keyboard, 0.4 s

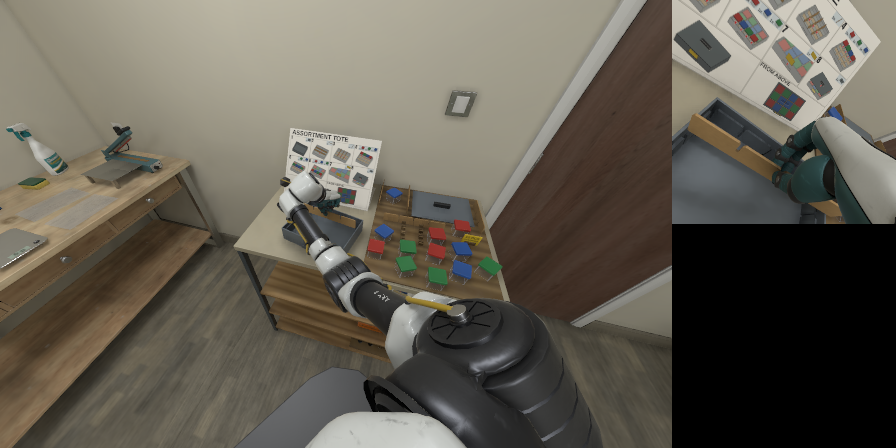R -32 562 648, 7 100 3, 49 -6 87, 0, tips 15 41 124, 24 55 125, 7 55 125, -10 43 56, -22 42 51. Base. Head -40 43. Camera 661, 1 69 72, 100 -1 0

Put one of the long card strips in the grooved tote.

> a1 f11 w1 i1 j1
